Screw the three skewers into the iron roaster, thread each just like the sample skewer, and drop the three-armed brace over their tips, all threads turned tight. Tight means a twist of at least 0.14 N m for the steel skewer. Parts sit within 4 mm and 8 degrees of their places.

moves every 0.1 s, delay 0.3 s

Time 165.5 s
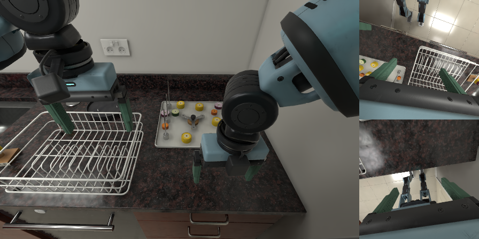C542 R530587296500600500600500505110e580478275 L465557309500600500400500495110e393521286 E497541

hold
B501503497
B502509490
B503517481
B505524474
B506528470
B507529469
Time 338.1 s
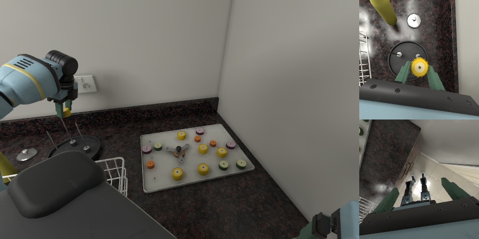C534 R566578265506599509582500443110e590475207 L385588393464593502505500600042e389548317 E535534

L489502501
L480503502
L481506502
L487508501
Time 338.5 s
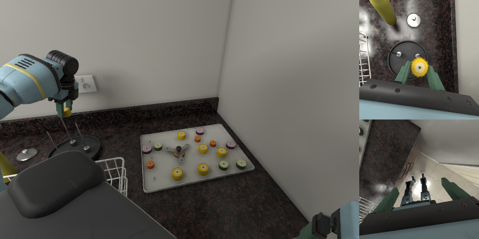C534 R566578265506599509582500443110e590475207 L383588393464593502505500600042e389548317 E535534

L494511500
L499514500
L501526500
L501539500
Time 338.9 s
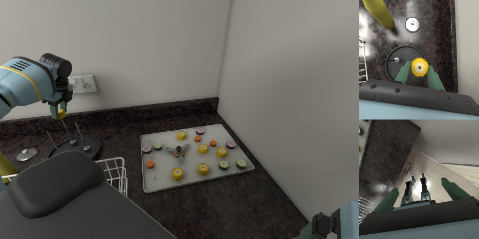C534 R566578265506599509582500443110e590475207 L377592394464593502505500600042e389548316 E535534

L500546500
L500547500500499499500
L500545500
L500540500
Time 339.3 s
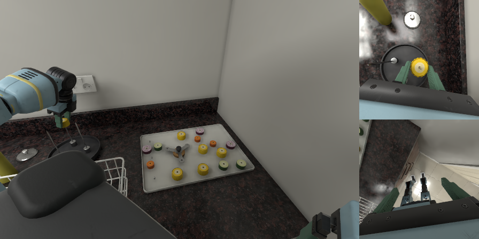C534 R566578265506599509582500443110e590475207 L377610394464593502505500600042e389550316 E535534

L501529500
L501518500
L500508500
hold
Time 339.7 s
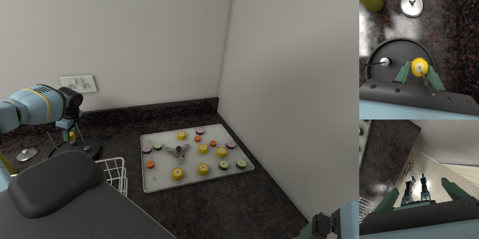C534 R566578265506599509582500443110e590475207 L377624394464593502504500600042e391552318 E535534

hold
hold
hold
R499496499501500499500 L500500500
hold
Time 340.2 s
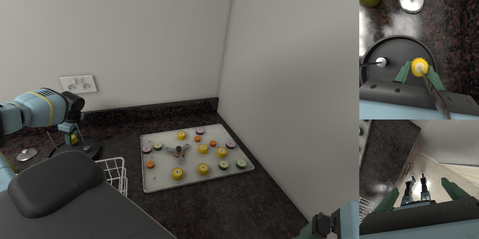C534 R566578265506599509582500443110e590475207 L377626394464593502504500600042e391553319 E535534

hold
hold
L500500500500500500515
hold
hold
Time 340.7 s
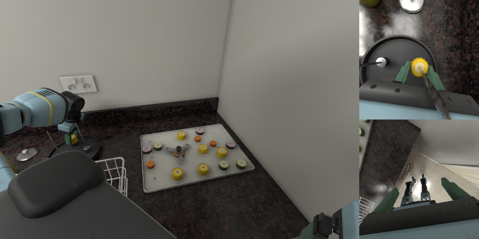C534 R566577264507599510582500443110e590475206 L377626394464593502504500600042e392553319 E535534

hold
L500494500
L500481500
L499469500
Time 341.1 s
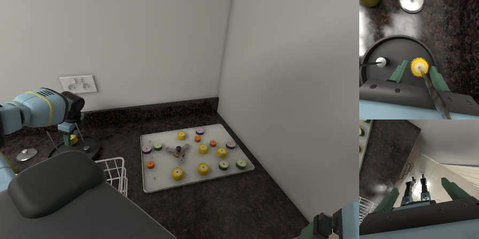C534 R566577264507599510582500443110e590475206 L377626394464593502504500600057e391553319 E535534

L499457499
L500449500
L500447500
L501448500499501501500
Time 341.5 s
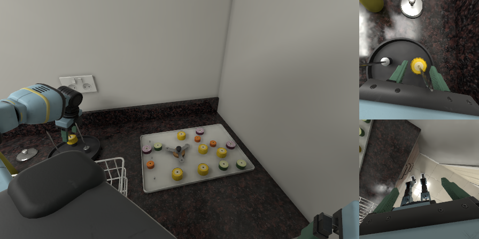C534 R566577264507599510582500443110e590475206 L377616394465593502504500600057e389551316 E535534

L503450499
L510459497500504500500
L524478492500509500500
L536496488500512501500
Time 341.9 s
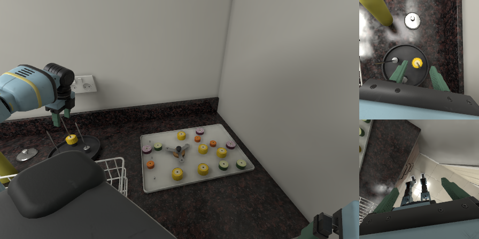C534 R566577264507599509582500443110e590475206 L377593394464593502505500600057e389548316 E535534

L544507485500515501500
L548513484499517500500
L550515483499518499500
L551515483499518499500
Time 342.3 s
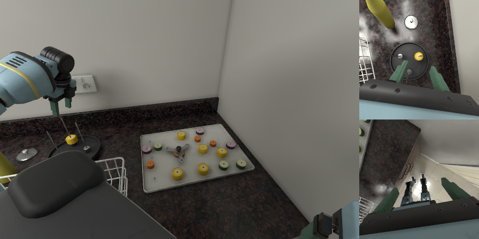C534 R566577264507599509582500443110e590475206 L389585390464593508519499598057e386548312 E535534

L550515483499518500500
L551516483500518500500
L551515483500518499500
L550515483499517499500
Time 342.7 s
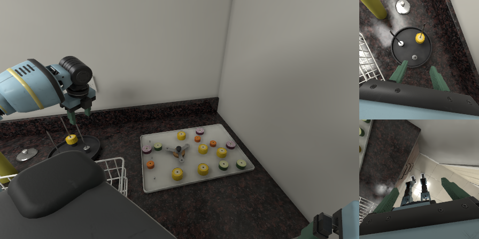C534 R566577264507599509582500443110e590475206 L413592382468593517548500588057e385548310 E535534

L549515483499517499500
L550514484499518499500
L550514484500518500500
L550514483500518500500
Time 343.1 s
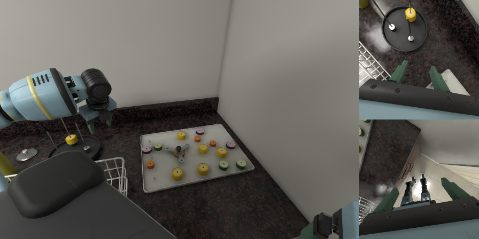C534 R566577264507599509582500443110e590475206 L435598374474593525569500572057e387549314 E535534

L550514483500518500500e520502520
L550514483499518499500e524501522
L550513484500518499500e525503522
L549515483499518500500e529506523
